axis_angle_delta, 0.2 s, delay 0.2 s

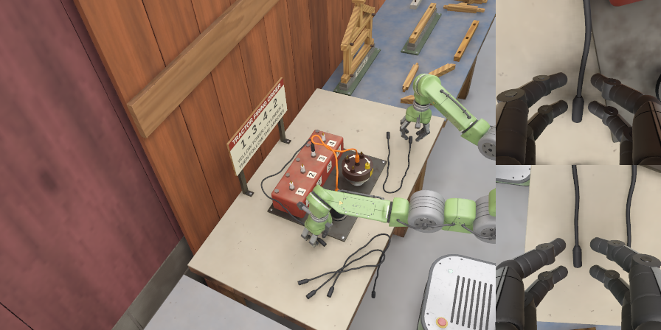R 401 -326 55, 10 2 -99, 99 14 10, 26, tips 19 -21 147, 18 21 147, -18 21 147, -18 -21 147. L 628 223 19, 15 -7 -99, -38 -92 1, 25, tips 18 21 147, 18 -20 147, -18 -20 147, -18 20 147. Base. Camera 271 1082 1423, 38 -57 -73, -90 -39 -16

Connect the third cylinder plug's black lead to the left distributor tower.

right position: -0.1 0.0 0.0; thumb: 0.0 0.0 0.0; index: 0.0 0.0 0.0; middle: 0.0 0.0 0.0; ring: 0.0 0.1 -0.1
left position: 0.1 0.0 -0.8; rotation: 0.17 -0.88 0.45 0.3; gripper: 2.5; thumb: 0.0 0.0 0.0; index: 0.0 0.0 0.0; middle: 0.0 0.0 0.0; ring: 0.0 0.0 0.0
base: 0.0 0.0 0.0
